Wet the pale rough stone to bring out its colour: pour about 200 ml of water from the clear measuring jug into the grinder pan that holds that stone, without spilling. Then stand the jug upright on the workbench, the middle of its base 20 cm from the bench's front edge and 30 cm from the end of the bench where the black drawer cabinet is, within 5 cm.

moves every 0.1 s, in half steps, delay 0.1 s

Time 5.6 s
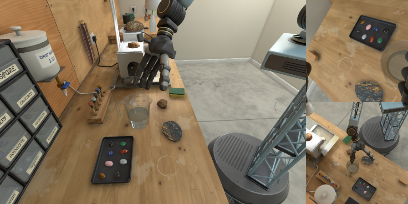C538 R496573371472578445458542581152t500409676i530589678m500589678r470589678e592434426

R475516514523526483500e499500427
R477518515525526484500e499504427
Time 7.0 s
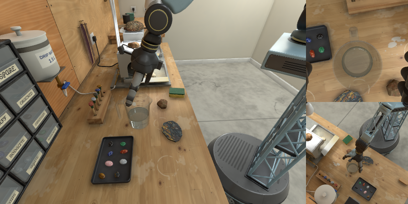C538 R481584381466594507520500598152t500410676i530588678m500588678r470588678e593445374

hold
hold
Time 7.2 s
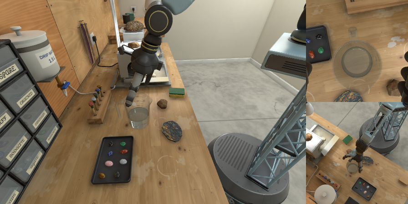C538 R481584382466594507520500598152t500410676i530588678m500588678r470588678e593445374

hold
R500508500i500499500m500499500r500499500
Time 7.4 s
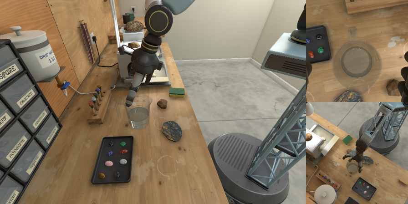C538 R481584382466594507520500598152t500410676i530588678m500588678r470588678e593445374

R499518502t500501500
R497534501t500502500
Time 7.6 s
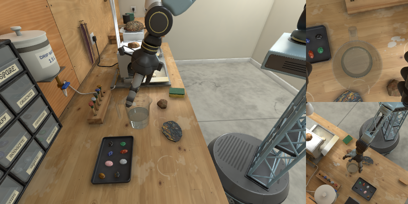C538 R481586382466594507520500598152t500410676i530587678m500587678r470587678e593446374

R496546500t500507502i500497501m500497501r500497501
R495558502t500502500i500498500m500498500r500498500
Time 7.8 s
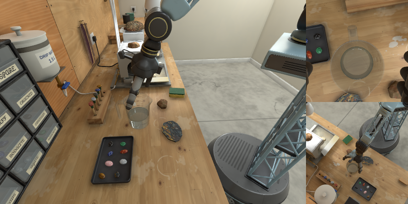C538 R480591382467594507520500598150t500412677i530587678m500587678r470587679e590449373

R493562502t500503501
R495560502t500509502i500495501m500495501r500495501
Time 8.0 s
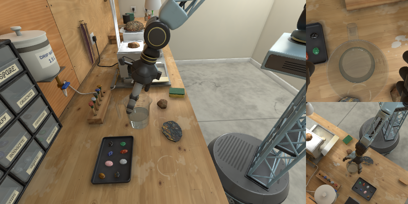C538 R480598382467594507520500598147t500414677i530585679m500585679r470585679e587453373

R497552501t500500498i500499499m500499499r500499499
R500544500t500500499
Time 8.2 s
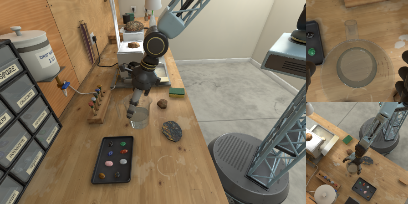C538 R479603382467594507520500598141t500418678i530583679m500583679r470583679e585455373

R500534500t500501500i500499500m500499500r500499500
R499524502t500498499i500499500m500500499r500500499
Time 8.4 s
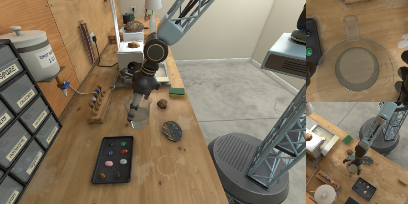C538 R479608382467594507520500598143t500417677i530583678m500583678r470583678e582459373

R499514502t500502499i500496500m500496500r500496500
Rt500505499i500493500m500493500r500493500
